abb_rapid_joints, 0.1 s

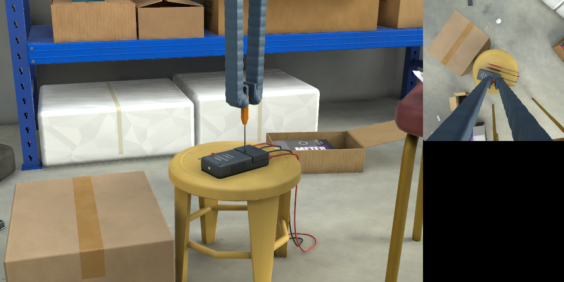R joints 28 75 70 0 34 166, 774 -398 426, 0 0 -100, -24 -97 0, 13. Torso joints 48. Camera 279 608 700, 47 -82 -32, -87 -49 0
MoveAbsJ [28.1,75.4,70.1,-0.1,34.4,166.1], vmax, fine, tool0;
g_MoveTo 12.8;
Set_torso [48.4];

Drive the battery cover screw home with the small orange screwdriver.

MoveAbsJ [28.2,75.6,70.1,-0.1,34.2,169.0], vmax, fine, tool0;
g_MoveTo 6.9;
